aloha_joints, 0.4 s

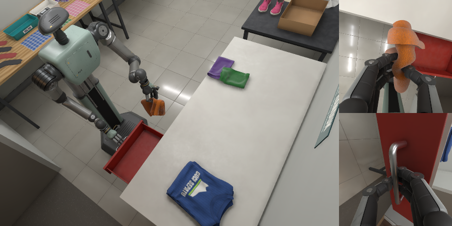R joints -34 -3 -7 86 11 5 -2, 364 -197 704, 83 -7 -55, 55 0 84, 0, tips 0 -5 143, 23 -3 144, 0 6 148, -23 0 145. L joints 19 18 -39 116 52 -115 89, 504 139 993, 24 -5 -97, 13 -99 9, 11, tips 0 19 144, 23 -2 145, 0 -10 146, -23 -2 146. Torso joints 865. Base. Camera 1263 -469 2266, -39 38 -84, 83 55 -14
[0.324, 0.317, -0.674, 2.026, 0.906, -2.006, 1.554, 0.09, 0.000, 0.019, 0.144, 0.023, -0.002, 0.145, 0.000, -0.010, 0.146, -0.023, -0.002, 0.146, -0.587, -0.049, -0.126, 1.498, 0.194, 0.082, -0.031, 0.00, 0.000, -0.005, 0.143, 0.023, -0.003, 0.144, 0.000, 0.006, 0.148, -0.023, 0.000, 0.145, 0.865, 0.000, 0.000, 0.000]

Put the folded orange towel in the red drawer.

[0.324, 0.319, -0.675, 2.029, 0.906, -2.006, 1.555, 0.00, 0.000, -0.002, 0.134, 0.023, 0.009, 0.140, 0.000, 0.001, 0.142, -0.023, 0.009, 0.140, -0.621, -0.047, -0.127, 1.513, 0.197, 0.099, -0.029, 0.00, 0.000, 0.013, 0.132, 0.023, -0.008, 0.141, 0.000, -0.009, 0.140, -0.023, -0.010, 0.140, 0.865, 0.000, 0.000, 0.000]
